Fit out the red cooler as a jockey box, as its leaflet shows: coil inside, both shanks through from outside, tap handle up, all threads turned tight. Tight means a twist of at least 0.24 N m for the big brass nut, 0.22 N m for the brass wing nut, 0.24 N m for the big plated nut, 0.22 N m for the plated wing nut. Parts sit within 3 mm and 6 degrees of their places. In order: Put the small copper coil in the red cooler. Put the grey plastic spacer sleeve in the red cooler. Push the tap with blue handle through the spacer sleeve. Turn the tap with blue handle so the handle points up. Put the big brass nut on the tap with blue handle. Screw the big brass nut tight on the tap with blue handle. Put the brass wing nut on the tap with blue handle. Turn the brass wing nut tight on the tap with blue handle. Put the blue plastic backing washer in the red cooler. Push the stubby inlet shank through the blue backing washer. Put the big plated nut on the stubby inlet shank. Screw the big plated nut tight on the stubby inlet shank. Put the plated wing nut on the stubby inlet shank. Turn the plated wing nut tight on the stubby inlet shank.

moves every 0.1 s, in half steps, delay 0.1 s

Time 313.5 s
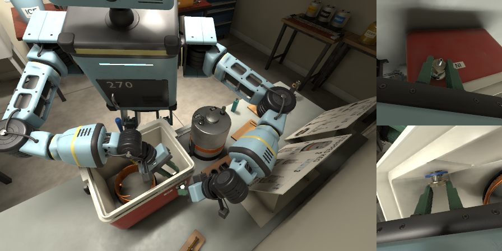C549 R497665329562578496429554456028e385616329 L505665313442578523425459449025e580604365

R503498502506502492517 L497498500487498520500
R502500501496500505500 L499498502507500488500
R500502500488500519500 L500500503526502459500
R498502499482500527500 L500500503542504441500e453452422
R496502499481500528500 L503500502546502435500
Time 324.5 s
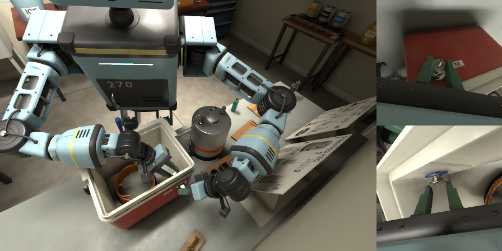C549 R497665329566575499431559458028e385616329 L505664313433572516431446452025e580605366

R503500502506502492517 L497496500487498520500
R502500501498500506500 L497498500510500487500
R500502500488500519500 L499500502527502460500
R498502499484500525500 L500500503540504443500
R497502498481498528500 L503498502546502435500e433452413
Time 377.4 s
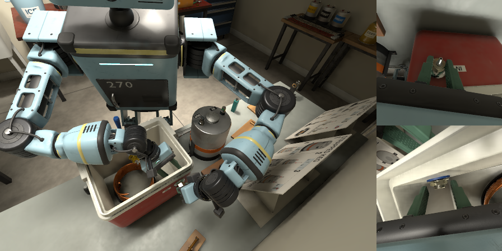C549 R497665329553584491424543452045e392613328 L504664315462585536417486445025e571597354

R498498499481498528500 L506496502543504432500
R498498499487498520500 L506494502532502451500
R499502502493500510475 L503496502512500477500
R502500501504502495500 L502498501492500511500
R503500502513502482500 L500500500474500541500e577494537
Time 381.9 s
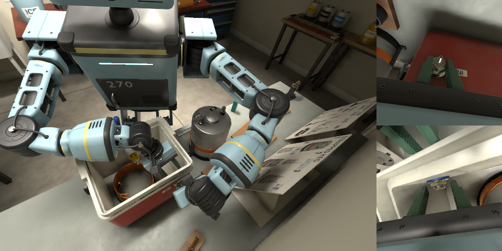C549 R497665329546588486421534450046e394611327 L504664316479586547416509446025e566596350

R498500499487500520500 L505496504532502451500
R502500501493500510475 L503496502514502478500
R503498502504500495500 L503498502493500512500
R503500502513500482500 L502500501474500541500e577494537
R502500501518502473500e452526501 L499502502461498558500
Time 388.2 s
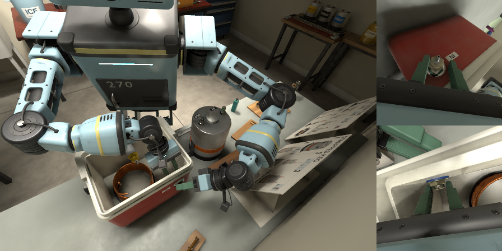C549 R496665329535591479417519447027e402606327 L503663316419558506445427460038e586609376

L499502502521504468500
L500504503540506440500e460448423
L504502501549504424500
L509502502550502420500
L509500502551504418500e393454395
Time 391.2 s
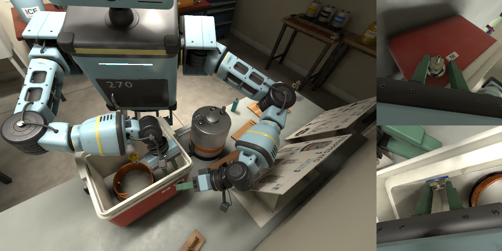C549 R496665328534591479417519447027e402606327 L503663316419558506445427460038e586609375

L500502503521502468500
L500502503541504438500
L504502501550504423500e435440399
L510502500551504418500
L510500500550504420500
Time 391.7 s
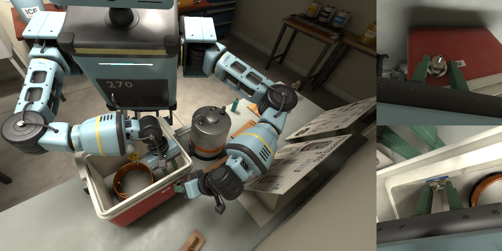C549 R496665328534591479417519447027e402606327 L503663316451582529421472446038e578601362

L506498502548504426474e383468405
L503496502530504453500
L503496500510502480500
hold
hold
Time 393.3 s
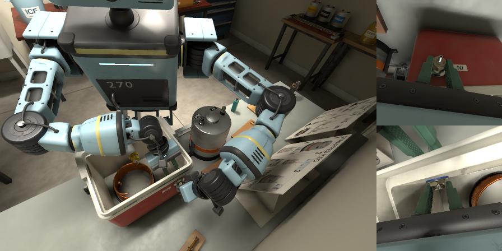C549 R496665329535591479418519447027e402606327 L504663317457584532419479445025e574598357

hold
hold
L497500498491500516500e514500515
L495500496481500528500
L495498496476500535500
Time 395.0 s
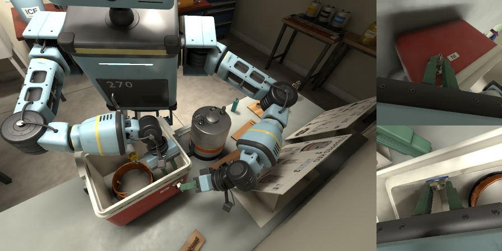C549 R495665328533592478416518448027e402606327 L505661315423563508440432458012e586607375

hold
hold
L503498500500500500538
L507494500502500497500
L510488497513500480500
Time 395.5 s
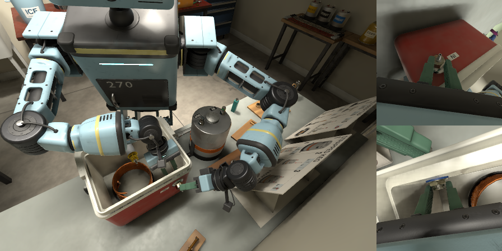C549 R495665328533592478416518448027e402606327 L505661315423563508440432458028e586607375

L509486494526502462500
L503488492532504451500
L499492492534504448500e447458423
L493496492534502448500e435460419
L493498492533502450500e427468423
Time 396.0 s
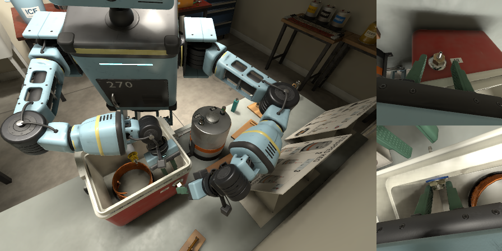C549 R495665328533592478416518448027e402606327 L506658314451583528421471447050e579599362

L494498495526502459500
L495498496517502470500
L498500499509502484500
hold
hold
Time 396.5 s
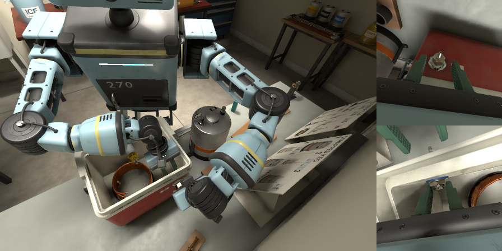C549 R495665328533592478416518448027e402606327 L505658312475587543416503446050e564594348

hold
L497510508490500520492
L492520514478498539500
L494524515476496542500
L490520513480496533500
L487520510488498519500e521514526
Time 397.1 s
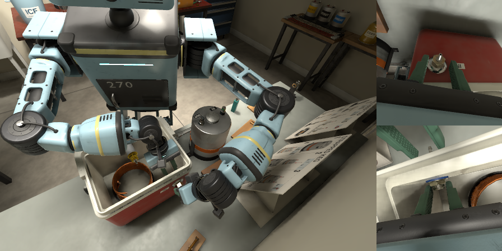C549 R495665328533592478416518448027e402606327 L504661315457584533419479446042e573599356

L488520509495500506470
L492512504
hold
hold
hold
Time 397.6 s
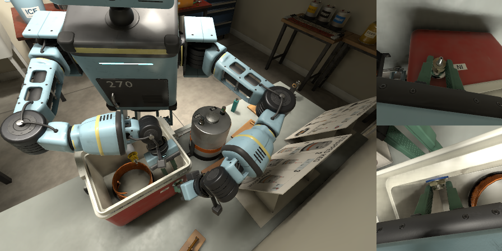C549 R495665328533592478416518448027e402605327 L502664316450582528421470447025e576601360

hold
R500500500507500490500
R502500501513502480500
R502500501518502473500
R503498500519502472500
R503498500514500478500
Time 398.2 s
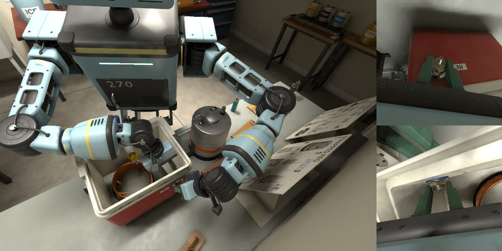C549 R495665328545588486420533451028e396609327 L502664316450582528421470447025e576601360

R503498500510500487500
R502500501506500492500
hold
hold
R503498500507502488500
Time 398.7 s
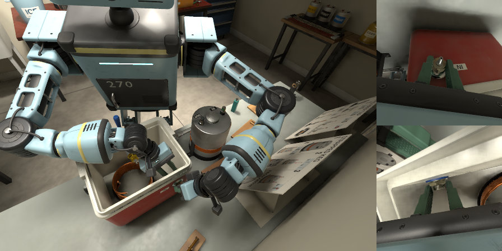C549 R495665328551585490422542453028e391613328 L502664316450582528421470447025e576601360

R504498501513502480500
R503498500512500481500
R504496498507500488500
L499504502
hold
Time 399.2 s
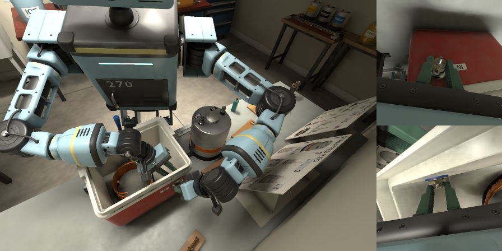C549 R495665329560580496427553456022e386617329 L502664316450582528421470447025e576601360

hold
R505496496500502497514
hold
hold
hold
R499502494494500505500
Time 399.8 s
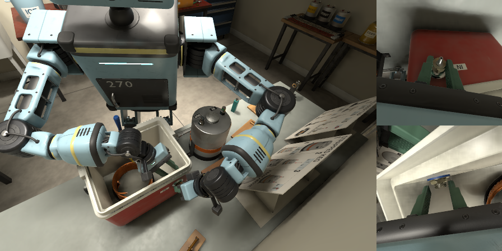C549 R496665329561579496427553457036e386617329 L502664316450582528421470447025e576601360

R498504493488498516500
R497504498483498522500
R496502499482498524500e538466489
R497502498486498519497
R500502497
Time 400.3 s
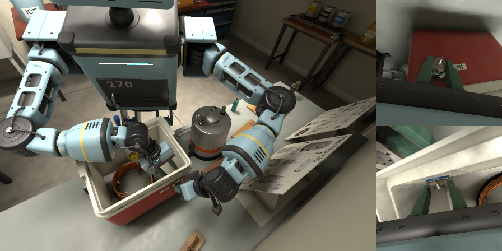C549 R495665329548587487421536450036e392612328 L502664316450582528421470447025e576601360

R502500497
hold
hold
R500500500502500501486
hold
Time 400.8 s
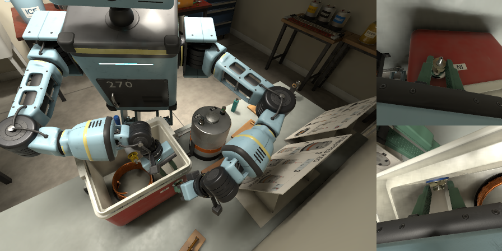C549 R495665328546588486420533450029e394610327 L502664316450582528421470447025e576601360

R500500500500500500500
hold
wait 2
R500500500507500490500
R502500501512500481500
R503500500516502475500
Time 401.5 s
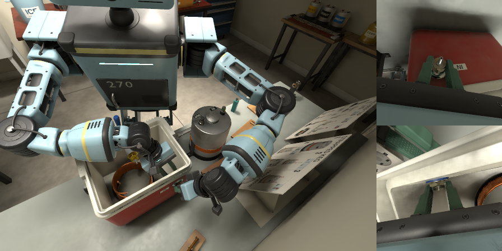C549 R495665328548587488421537450028e393611327 L502664316450582528421470447025e576601360

R503498500518502473500
R503496500514502478500
R502496497508502486500
hold
hold
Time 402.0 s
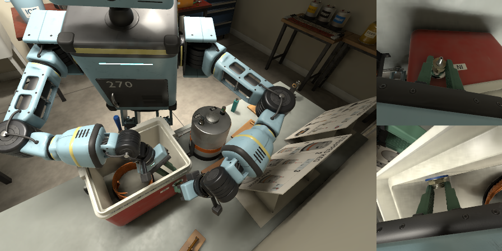C549 R495665329561579497428554456022e385617330 L502664316450582528421470447025e576601360

R505498494500502497514
hold
hold
hold
R500502500499500502500
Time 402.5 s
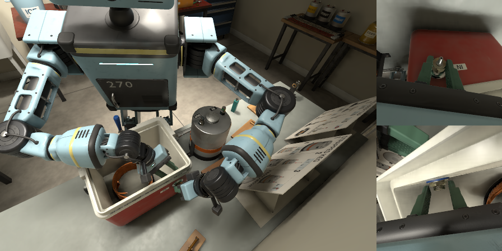C549 R496665328562578497429555456036e385618330 L502664316450582528421470447025e576601360

R498502499493500510500
R498500499484500521500e531468488
R498500499482498527500
R496500499484498525500
R496502499490500517500
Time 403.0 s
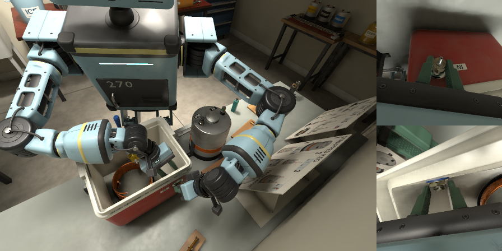C549 R495665328550586489422539451036e391612328 L502664316450582528421470447025e576601360

hold
hold
R500500500500500500483
hold
hold
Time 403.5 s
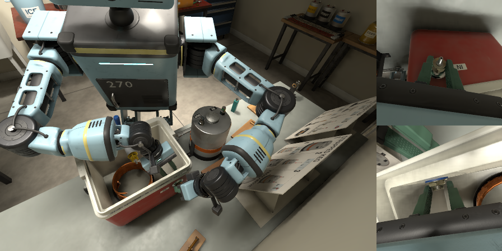C549 R495665328545588486420533450028e394610327 L502664316450582528421470447025e576601360

R498500499
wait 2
L499504502500500503500
L499504502496500509500
L496504502490498517500
L496502502485498524500
L496502502484500525500
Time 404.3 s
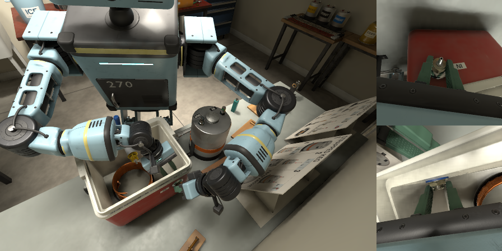C549 R495665328545588486420533450028e395610327 L502665316444579524424462447026e577602362

L496500502487500520500
L496502502492500514500
hold
hold
R498500499500500500521 L496502502496500505523
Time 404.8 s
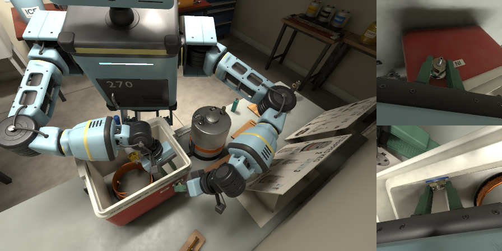C549 R495665328545588486420533450028e394610327 L502664316436575519428452450027e581605366

hold
hold
hold
R500498500 L503498500
R493486502 L512488497
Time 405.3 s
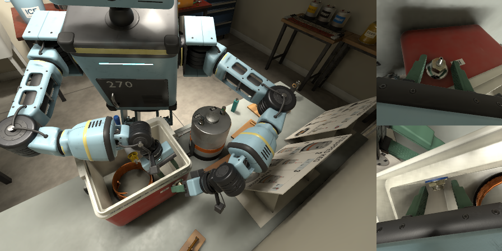C549 R495665328545588486420533450049e394610327 L501665316435574518429449451050e581605367

R486468505 L523474492
R482440507 L536454489e514474511
R482416507e484450488 L543438490e518468513
R489396504e491436488 L534416491e515464514
R496384502e500430493 L519400494e510462510
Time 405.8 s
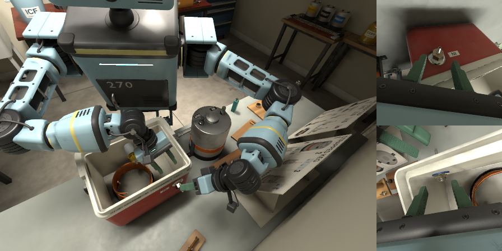C549 R491650329545588486420533450049e391603325 L509653314435574517429449451050e584601369

R500378503e505428496 L508390496e506458505
R500382503e507432498 L501392498502500501500e504460501
R502404501e507446500 L498412499
R500432500e506462502 L500434500
R501462498 L498464499
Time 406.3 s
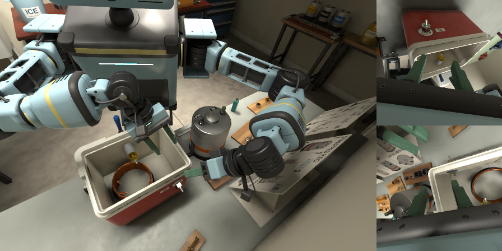C549 R491620330545588486420533450049e392586324 L511626313435574518429449451050e586590370

L500492500
hold
hold
B500501501
B496505508
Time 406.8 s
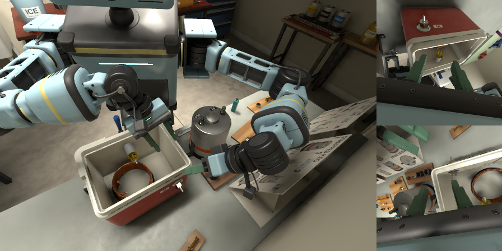C549 R491618329545588486420533450049e392583325 L511624313435573518429449451050e586588370

B489512522
B480519537
B474525548
R504498508 B472528553
B472528553
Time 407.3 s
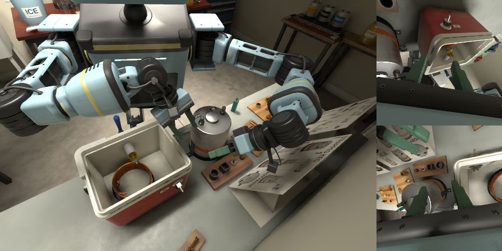C549 R511618344547588492427533440049e409583327 L532624331433573510436449443050e597588392

B475525548
B480520538
B488512523
hold
hold
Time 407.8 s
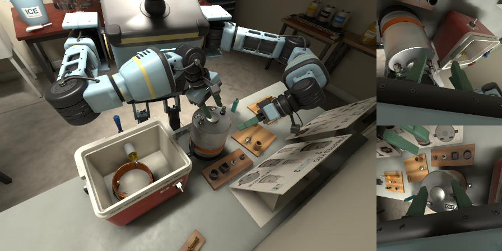C549 R531617366547588498436532431049e436583335 L554623356432573500445449434050e611588428

hold
hold
hold
hold
L498500499
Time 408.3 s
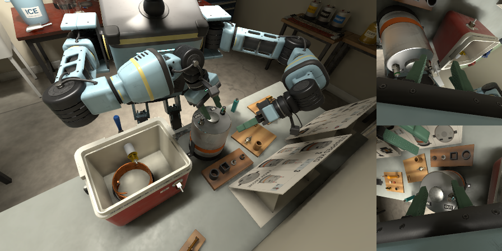C549 R530618364547588498435533431049e435583334 L553624354432573501444449434050e611588428

hold
hold
hold
R490500493508512499497 L515516514500500493484
R479498482520524497500 L530534530500498483500
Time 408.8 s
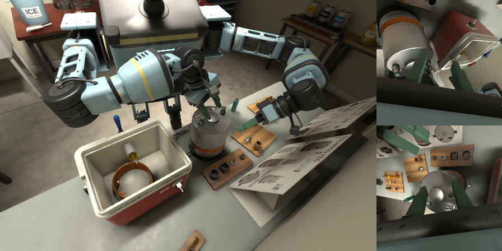C549 R530618364547588498435533432049e435583335 L553624354433574501444449435050e611588428

R467498470531538496500 L547552548500496473500
R458498463538550496500 L560564560501496466500
R454498461542554497500 L568570566502496461500
R456496459544554495500 L570570567502496461500
R456496459544554495500e431522496 L568570566502498461500e507500560
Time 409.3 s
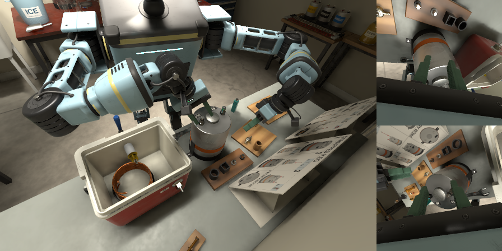C549 R520617355551586506417551478046e422589332 L568640369457590499434468432034e614589441

R454498458544552498500 L568570566503498462500e504500555
R454498458546552499500 L568566566502496461500
R457496458546552499500 L568568566502496461500
R454498458546550502500 L558578559502496467500
R454496458548550503500 L546584545502498474500
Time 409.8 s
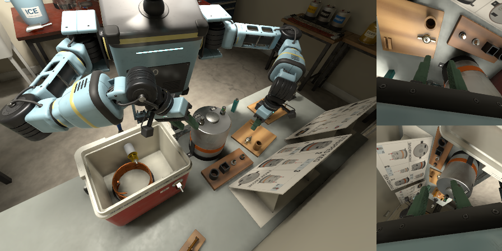C549 R507616344558580514423549541046e404596332 L587659386491600499430493429034e615591458

R456496459548550503500 L525576524501500486500
R456496459548550503500 L508558509
R457496458548548503500 L502532501
R456498459548546503500 L500510500
R464498468539538502500
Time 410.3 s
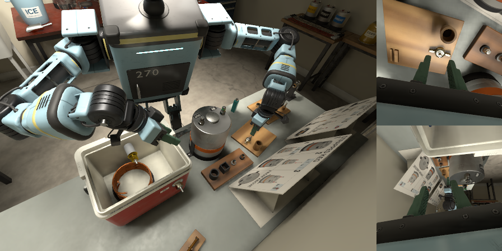C549 R495615333564574521453517587046e390600335 L592674391500600500430500429034e615594460

R475498476529526502500
R488498486514514501500
hold
hold
hold
hold
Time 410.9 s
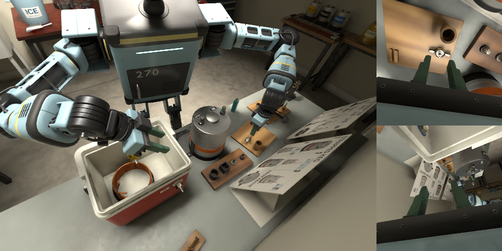C549 R490615328567571522468500595046e384601337 L592674391500600500430500429034e615594460

hold
L498500499
hold
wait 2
L494510501501500498493
L489520504
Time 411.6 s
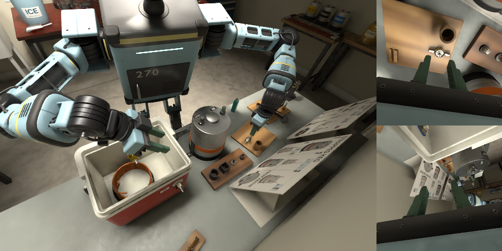C549 R490615328567571522468500595046e384601337 L591674391500600500430500429031e615594460

L490528503
L497532500498500499500
L502534501
L500532500
L500532500
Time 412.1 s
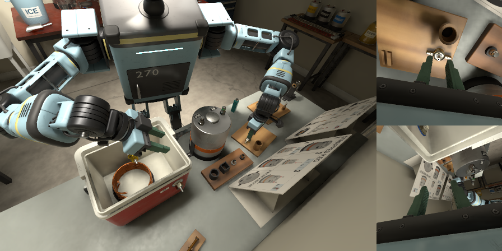C549 R490615328567571522468500595046e384601337 L590682391501600500430501429027e615597457

L500530500e500506487
Re498492499 L500520500e500500490
L500506500
hold
R499502502502500501500 L500500500500500500473
